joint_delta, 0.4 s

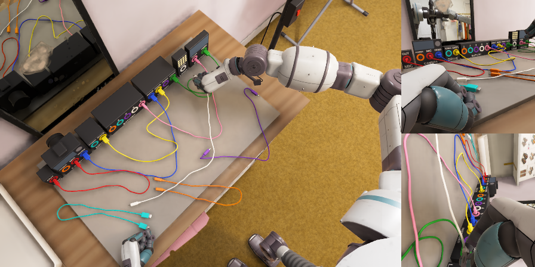R joints 62 62 -50 101 92 -32 -88, 774 -302 96, 74 2 -68, 1 100 4, 0, tips 22 46 153, 24 71 156, 9 56 79. L joints 2 14 18 126 64 -64 -14, 484 238 -6, 14 -55 -82, -94 18 -29, 0, tips 46 -81 126, 29 -56 79, 8 -50 80. Torso joints 482. Base. Camera 374 84 1095, 22 -22 -95, -70 -71 0

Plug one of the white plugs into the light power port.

R493451511429537504398500t504513496i502486496m500499501 L499496499487510505489500t497501501i500500500m500500502 B500500500
